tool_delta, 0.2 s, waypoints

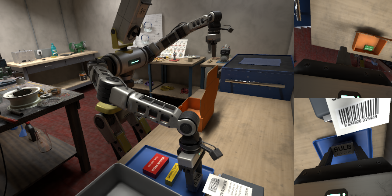R 130 484 456, 12 99 -8, -57 0 -82, 61. L 386 189 1089, 5 100 -4, -55 0 -84, 0. Base. Camera 508, -2 37 93, 100 6 0

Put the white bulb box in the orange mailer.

R502493467500500500498 L500500500 B500500500
